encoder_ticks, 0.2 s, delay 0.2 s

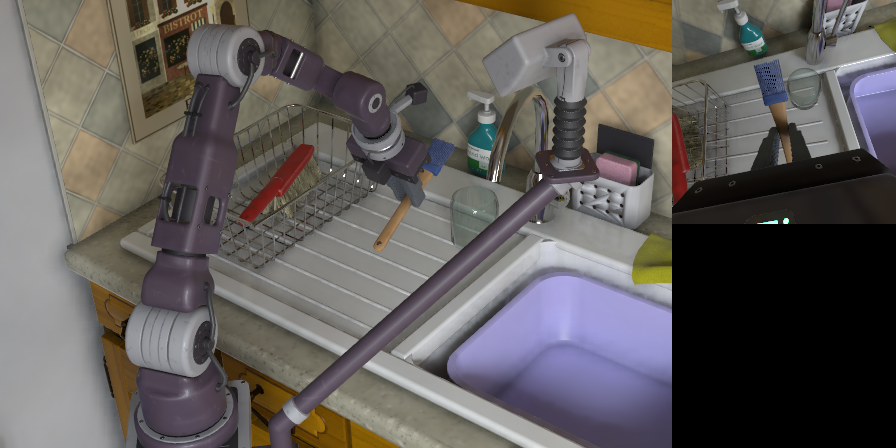R joints 26 33 -12 96 16 23 -4, 521 -333 1030, 40 -28 -87, -67 -74 -7, 19. Camera -937 -164 1932, 84 -3 -54, -8 -99 -6
2340,2426,1909,3140,2225,2308,2005,19

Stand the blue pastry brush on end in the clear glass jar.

2341,2382,1937,3288,2294,1929,1964,1
